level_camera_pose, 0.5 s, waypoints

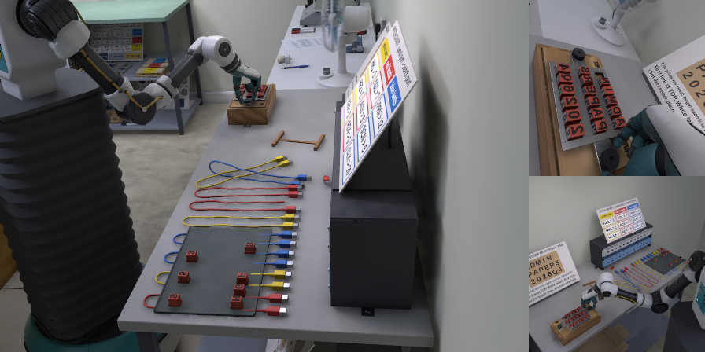R -99 644 1728, 0 100 0, 80 0 60, 19, tips 15 23 125, 15 70 125, 6 44 74, -10 40 66, -21 39 59. Base. Camera 1570, -3 48 88, 100 7 0
R475661682500600500580500560019t500500500i500500500m500500500r500500500l500500500 B500500500

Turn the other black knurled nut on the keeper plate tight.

R475661682499600500580500560010t500506500i500494500
